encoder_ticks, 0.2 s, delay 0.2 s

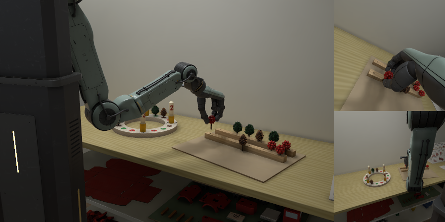R joints 45 9 108 5 -70 -6, 512 -385 115, 12 -11 -99, 77 -62 16, 26, tips 19 34 148, 30 78 149, 8 79 150, -13 51 68. Torso joints 647. Base. Camera -813 -559 506, 93 26 -26, 27 -96 1
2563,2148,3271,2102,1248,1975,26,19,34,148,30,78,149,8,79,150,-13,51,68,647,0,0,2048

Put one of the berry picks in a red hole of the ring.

2470,2079,3368,2125,1215,1954,11,20,44,146,30,75,149,8,73,148,-13,52,68,647,0,0,2048
